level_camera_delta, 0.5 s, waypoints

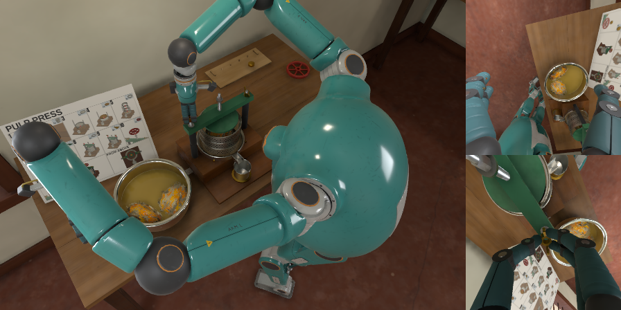R -116 808 693, 0 100 -1, 11 -1 -99, 7, tips 0 -10 145, 12 11 146, -12 16 146. L -325 712 345, 0 100 0, -38 0 92, 126, tips 0 88 137, 12 -87 139, -12 -87 139. Base. Camera 1104, 2 83 56, 100 -2 0

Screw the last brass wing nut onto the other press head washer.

R500500500500500500493t500511496i500496499m500486494 Lt500499501i500501500m500501500 B500500500
